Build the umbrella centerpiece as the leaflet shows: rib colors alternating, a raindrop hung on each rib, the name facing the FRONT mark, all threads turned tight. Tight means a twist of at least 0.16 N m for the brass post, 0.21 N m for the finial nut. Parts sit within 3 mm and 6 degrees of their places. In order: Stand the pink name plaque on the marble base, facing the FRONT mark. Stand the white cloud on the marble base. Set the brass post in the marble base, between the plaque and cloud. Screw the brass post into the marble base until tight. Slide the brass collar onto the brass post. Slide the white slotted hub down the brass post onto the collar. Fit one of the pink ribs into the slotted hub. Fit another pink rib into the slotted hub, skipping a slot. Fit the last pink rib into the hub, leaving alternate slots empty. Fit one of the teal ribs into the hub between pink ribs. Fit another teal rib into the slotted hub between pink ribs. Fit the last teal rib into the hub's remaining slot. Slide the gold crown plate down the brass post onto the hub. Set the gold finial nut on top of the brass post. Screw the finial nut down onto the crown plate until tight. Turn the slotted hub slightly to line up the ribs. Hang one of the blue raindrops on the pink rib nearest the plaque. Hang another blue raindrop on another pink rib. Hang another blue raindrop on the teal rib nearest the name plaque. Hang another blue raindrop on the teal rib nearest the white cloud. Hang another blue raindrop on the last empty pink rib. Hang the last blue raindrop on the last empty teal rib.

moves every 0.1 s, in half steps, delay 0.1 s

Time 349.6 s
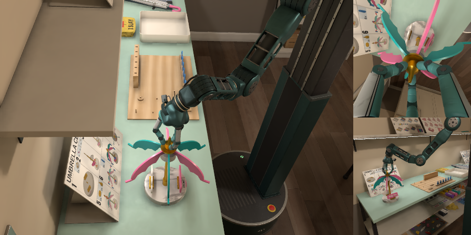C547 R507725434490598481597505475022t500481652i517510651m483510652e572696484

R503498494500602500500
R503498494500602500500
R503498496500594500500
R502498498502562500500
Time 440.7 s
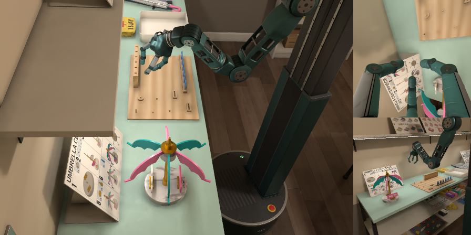C547 R484716525457590500571534438041t500471653i525514652m475515652e573710521

R494534623503526492500
R500534624503526492500
R507536623503526492500
R515536624503526492500
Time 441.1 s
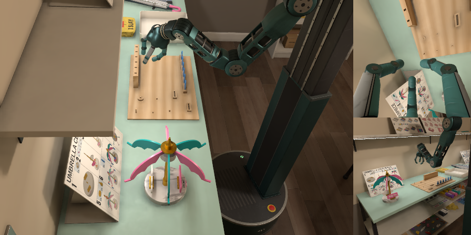C547 R483723551463592510560532427041t500471653i525514652m475515652e571709529

R519536623503526492500
R525536622502526490500
R531534621502526490500
R538534620502524490500
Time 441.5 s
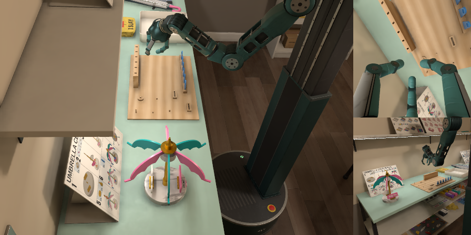C547 R487731577471594517548529417041t500471653i525514652m475515652e570708537

R542534617499524492500
R549532614499524492500
R555532613499524492500
R562532610500524490500
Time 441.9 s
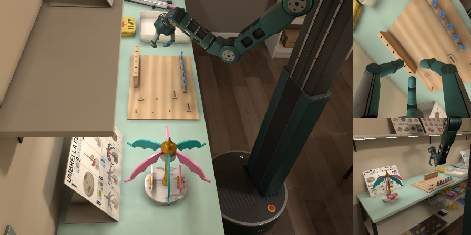C547 R495738601481596520534526410041t500471653i525514652m475515652e570705547

R566530607499524492500
R573530602497524491500
R576528599497524491500
R578526589497522491500
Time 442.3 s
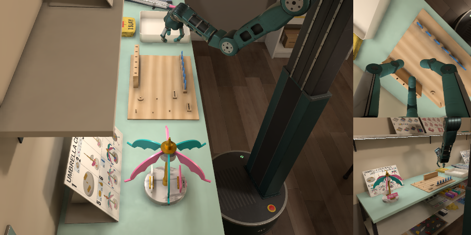C547 R509744623491597521520523405041t500471653i525514652m475515652e571703557

R572522576499520494500
R556516553499514496500
R535508533500508498500
R516504513
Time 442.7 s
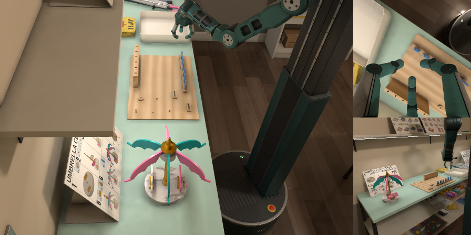C547 R523749639498598520508520402041t500471653i525514652m475515652e574700565

R506502503
hold
hold
R500504500
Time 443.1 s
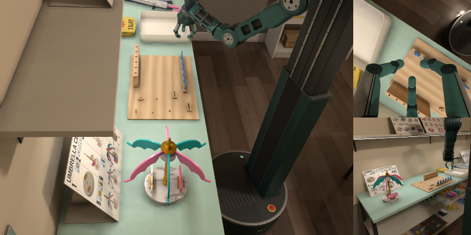C547 R526750641499598520507520402041t500471653i525514652m475515652e574700565

R500516500e500516500
R500532500e500534500
R500546498e500546500
R500554500e500544500
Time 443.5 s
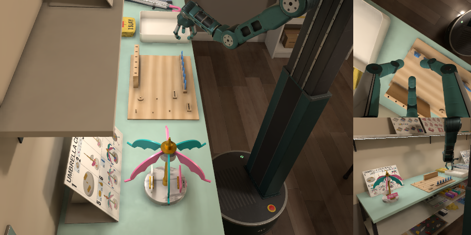C547 R526753641499598520507520402041t500471653i525514652m475515652e574703565

R500552500e500542500
R500546500e500542500
R500540500e500542500
R500540500e500542500
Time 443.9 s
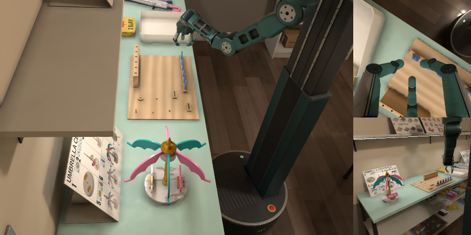C547 R526763641499598520507520402041t500471653i525514652m475515652e574712565

R500540500e500542500
R500532500e500542500
R500516500e498532500
hold
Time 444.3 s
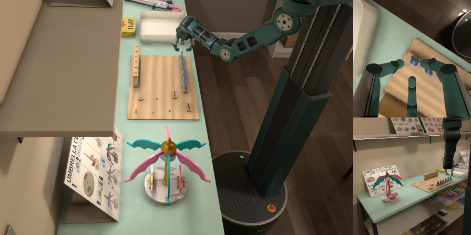C547 R526771641499598520507520402041t500471653i525514652m475515652e574721565

hold
R500500498
hold
R500504498
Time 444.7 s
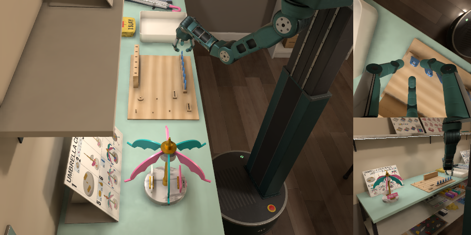C547 R526772641498598520507520402041t500471653i525514652m475515652e574722565

R500514498500502500500
R500528498502502498500
R500538498
R500540498
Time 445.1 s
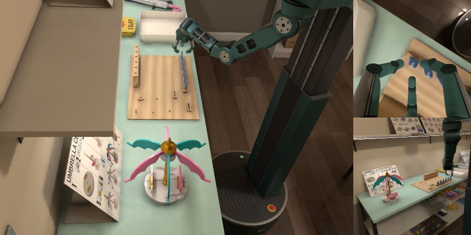C547 R526774641499598521506521402041t500471653i525514652m475515652e574723565

R500536500
R500530500
R500526500
R500522500
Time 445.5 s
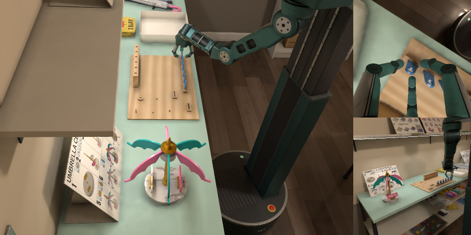C547 R526782641499598521506521402041t500471653i525514652m475515652e574722565

R500512500
hold
hold
hold
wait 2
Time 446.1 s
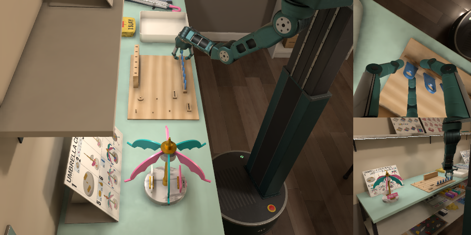C547 R526785641499598521506521402041t500471653i525514652m475515652e574722565

R502502498
hold
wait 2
Rt500505500i497498500m503498500
Ri496498500m504498500
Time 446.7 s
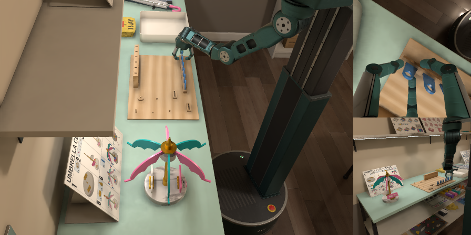C547 R526785640499598521506521402041t500471653i525514652m475515652e574722565

Rt500505500
Rt500505500i496498500m504498500
Rt500505500i496498500m504498500
Rt500500499i496498500m504498500
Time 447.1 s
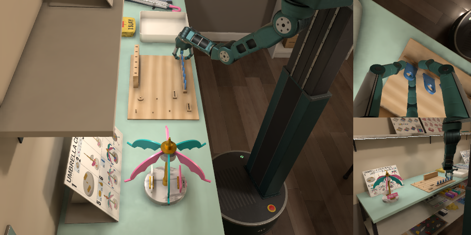C547 R526785641499598521506521402031t500477653i521512652m479512652e574722565

R500500500t500499500i496498500m504498500
Rt500498500i496498500m504498500
Ri496498500m504498500
Ri496498500m504498500
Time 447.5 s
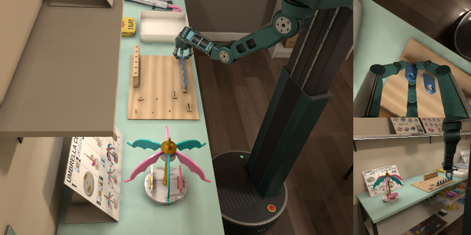C547 R526785641499598521506521402024t500477653i516509652m483510652e574722565

Ri496498500m504498500
Ri496498500m504498500
Ri496497500m504498500
Ri496497500m504497500
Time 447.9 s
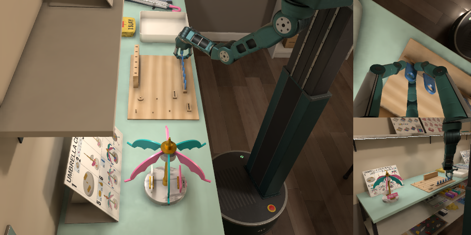C547 R526785641499598521506521402018t500476653i512507653m487507652e574722565

Ri495497500m504497500
Ri495497500m505497500
Rt500503499i498499498m502499498
Rt500506498i494496496m506496496
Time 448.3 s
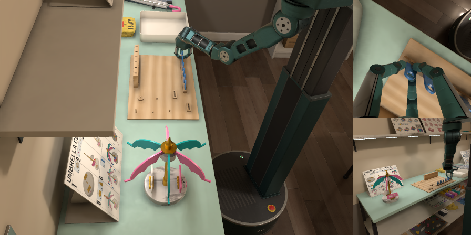C547 R526785641499598521506521402013t500476653i509505654m490506654e574722565

Rt500509497i490494493m510494493
hold
R500496500
R500486498
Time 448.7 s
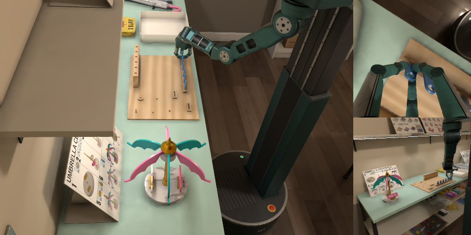C547 R526785641499598521506521402011t500479652i508505652m491505652e574722565

R500472498
R500456500
R500450500
R500458500
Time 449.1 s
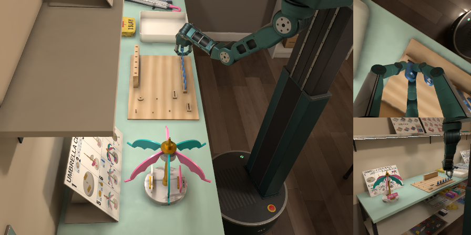C547 R526778640499598521506521403010t500479652i508505652m491505652e575723565

R500474500
R498488500
R500496500
Ri490496495m510496495
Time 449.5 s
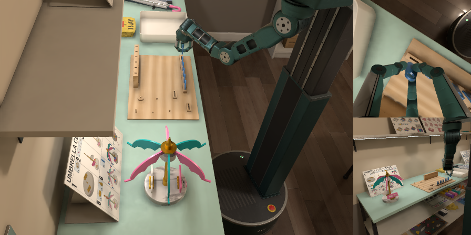C547 R526774640499598521506521402010t500479652i508505652m491505652e575723565

Ri490496495m510496495
R500494498502500502500i490496495m510496495
R503482494508500510500i490496495m510496495
R507464485515500517500t500506497i490496495m510496495
R510436469524498525500i490496495m510496495
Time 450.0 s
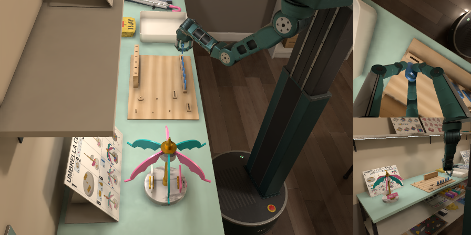C547 R526772640497597523506524403009t500481652i508505652m491505652e576725563

R504412454528494527500t500503498i490496494m511496494
R495400436528488527500i489497494m511497495
R483402424524484525500t500503499i489497494m511497495
R473408414520480522500i490498495m510497495
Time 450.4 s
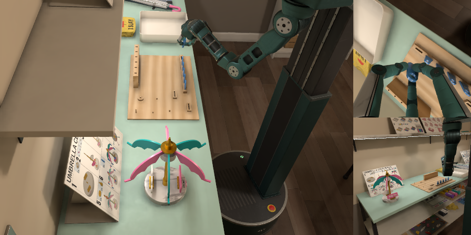C547 R526756632478589540504541409009t500481651i508505652m491505652e585734551

R463418408515478517500i490498495m510497495
R456428403512474514500i490498495m510497495
R453438396508472512500i489498495m511497495
R454446390506470509500i489498494m511497494
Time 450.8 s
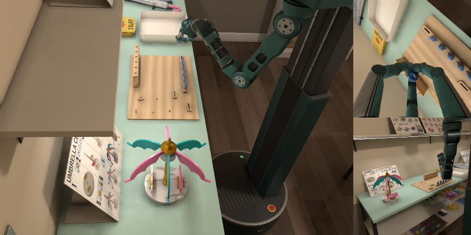C547 R519738614460580545511553416009t500481651i508505652m491505652e590738542

R455454386505468505500i489498494m511498494
R455460384504466503500i489498495m511498495
R458466381502466502500t500502499i490498495m510498495
R465472378502464500500i489499495m510498495
